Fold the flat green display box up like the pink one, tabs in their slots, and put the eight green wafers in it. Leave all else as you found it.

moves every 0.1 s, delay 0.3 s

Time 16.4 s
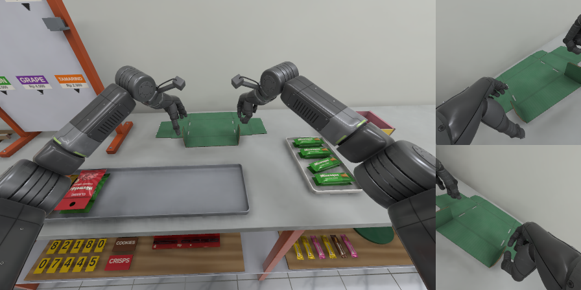C543 R524588379479598498482498598003t517534606i518560608m506543574r491540566l479539560e582561292 L469589376521598501493502400096t516510624i521397625m504399626r486397623l472402606e413571292 E504528

Rt500495507i499508509m500501505r499500503
Rt500482516i498523517m499506527r500498518l501496509
Rt499463517i500537515m498531547r497521547l500505534
Rt500464511i501535506m499553543r495553553l496534548
Rt499473502i504521499m501551525r496566536l490564534
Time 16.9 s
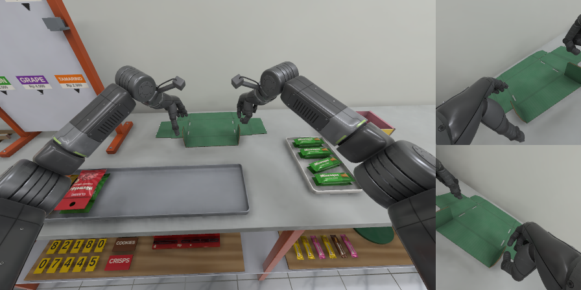C543 R524588379479598498482498598013t518528614i517569618m505543582r490539571l479538561e582561292 L469589376521598501493502400096t515512623i521395624m504394626r487393622l471396602e413571292 E504528

Rt498486498i502509498m499530506r500549510l492558511
Ri502503499m499514499r502518499l498532495
Ri501501500m499510500r501507498l501512494
Rt500502501i501498501m500503500r500502499l501503498 Lt500498501i500502501r500501500
R500499499502496499500t500510501i501490501m500491500r500496499l499495502 L501498499501505502500t500489501i500510501m500506499r500506500l501504502
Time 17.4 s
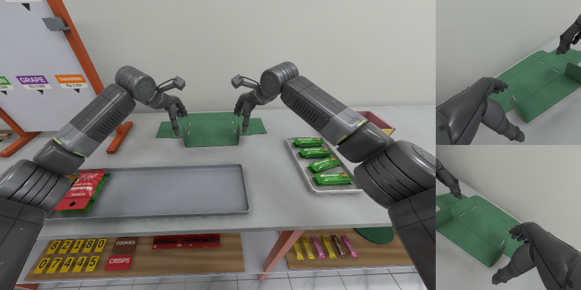C543 R524588379479598498482498598096t516490624i520605624m505598626r487602623l471596606e582561292 L469589376521598501493502400096t515512623i521395624m504394626r487393622l471396602e413571292 E504528

R500499498504489497500t500516501i500485501r500489500l499489504 L501498498504512504500t500483501i500515501m500512499r500512500l501509504
R500498497506483496500t500513501m500488500r500488500l499488503 L501498498506517505500m500511500r500511500
R500498497507481495500i500490500m500488500r500488500l500488501 L501498497507519505500t500488500i500510499m500512500r500511500l500505503
R500498497508481495500i500488500m500488500r500488500 L501498497507520505500t500488500i500511500m500513500r500512500l500506503
R500498497508480495500t500501498i500488500m500488500r500488500 L501498497507520506500t500486500i500512500m500512500r500512500l500510503
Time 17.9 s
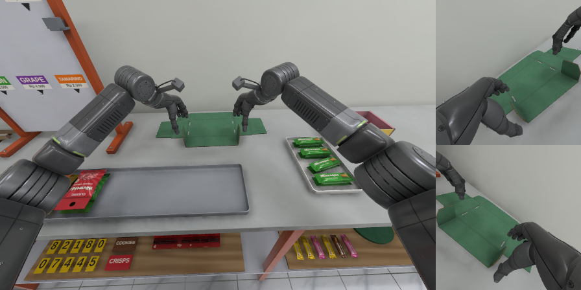C543 R524588379482598500470494595077t515501626i521592625m504593625r487595622l473586610e583561292 L469589376517598502480506402076t515497624i521409626m504404625r488404622l472403606e412571291 E504528

R500498497508480495500t500506499i500489500m500488500r500488500l499494499 L501498497507519506500t500487500i500513500m500512500r500512500l500515502
R500499497507481495500t500509499i500488500m500488500r500488500l500497500 L502498497507519505500t500490500i500512500m500512500r500512500l500513501
R500499497507481495500t500510500i500495500m500495500r500489500l500496500 L501498497507520505500t500493500i500505500m500512500r500512500l500511500
R500499497507481495500t500511500i500495500m500495500r500495500l500496500 L501499497507520505500t500499500i500505500m500505500r500505500l500509500
R500499497507480495500t500512500i500497500r500496500 L501499497507519506500t500498500m500505500r500505500l500504500
